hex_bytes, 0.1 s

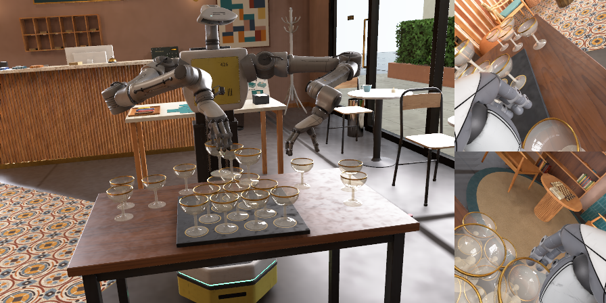R -45 340 1299, -1 100 0, 46 0 -89, 82, tips 11 2 134, 25 98 135, 7 100 135, -11 95 131. L 278 453 1555, 0 100 -1, 98 1 22, 103, tips 9 9 133, 24 -110 135, 7 -110 135, -11 -111 131. Base. Camera 609, -2 27 96, 100 6 0

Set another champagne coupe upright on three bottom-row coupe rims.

7FE80381E8008008005BA80080080080080080080080080080080080080780281A7F67FC80A024800800800800800800800800800800800800800800800
